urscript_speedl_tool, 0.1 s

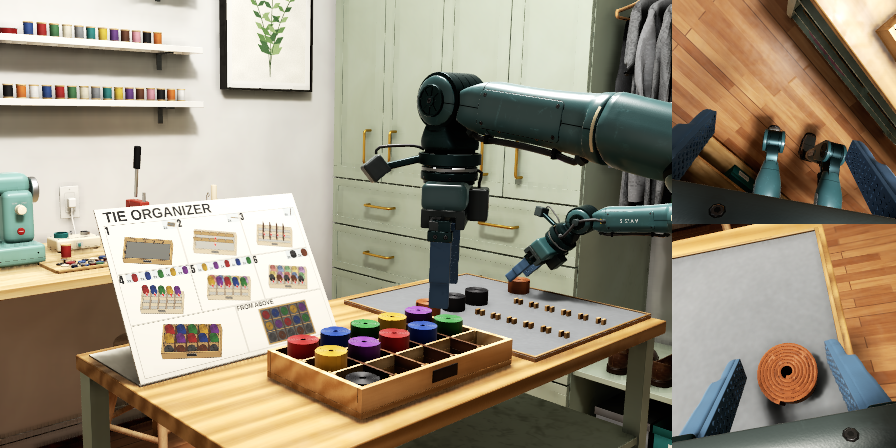R 445 388 1731, -52 70 49, 69 0 73, 68. L 128 201 833, 0 100 0, 24 0 97, 110. Base. Camera 443, 0 16 99, 100 -2 0

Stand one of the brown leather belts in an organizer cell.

speedl(in_tool([-0.006, -0.003, 0.004, 0.00, 0.00, 0.00]), a=5) # right
rq_move(98) # right
speedl(in_tool([0.000, 0.000, 0.000, 0.00, 0.00, 0.00]), a=5) # left
rq_move(0) # left
set_base([0.000, 0.000, 0.00])
